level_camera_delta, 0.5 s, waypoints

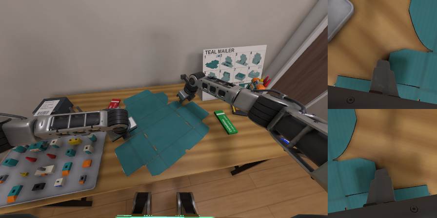R 111 481 499, -21 94 27, 79 0 61, 0. L -192 482 265, -22 94 26, 79 1 62, 0. Base. Head 0 48. Camera 1261, 0 74 67, 100 0 0

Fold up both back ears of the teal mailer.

R502498503500500501501 L497498497501500499500 B500500500
